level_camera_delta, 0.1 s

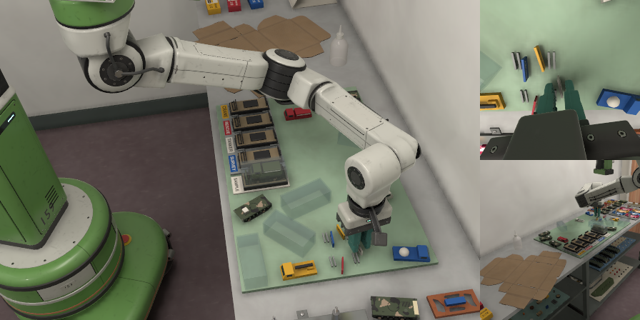R 183 898 624, 0 100 0, 96 0 29, 17. Base. Camera 935, -6 71 70, 100 8 0

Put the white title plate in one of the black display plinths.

R500503501500500500483 B500500500
